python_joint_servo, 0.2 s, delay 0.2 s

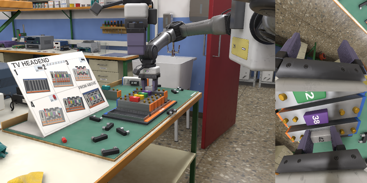R joints 81 51 -101 116 79 -76 0, 435 -225 100, -5 2 -100, 91 -40 -5, 43. L joints 117 69 -103 109 103 -98 40, 454 391 352, 0 0 -100, 0 -100 0, 94. Torso joints 408. Base. Camera 409 1081 417, 6 -97 -25, -100 -7 -1
right.servo_j([1.408, 0.892, -1.769, 2.026, 1.386, -1.330, 0.005])
right.gripper.move(0.043)
left.servo_j([2.038, 1.205, -1.803, 1.903, 1.793, -1.712, 0.694])
left.gripper.move(0.094)
torso.move(0.408)
base.move(0.000, 0.000, 0.000)

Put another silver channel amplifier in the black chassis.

right.servo_j([1.394, 0.891, -1.781, 2.037, 1.321, -1.316, 0.035])
right.gripper.move(0.033)
left.servo_j([2.038, 1.204, -1.803, 1.903, 1.794, -1.711, 0.695])
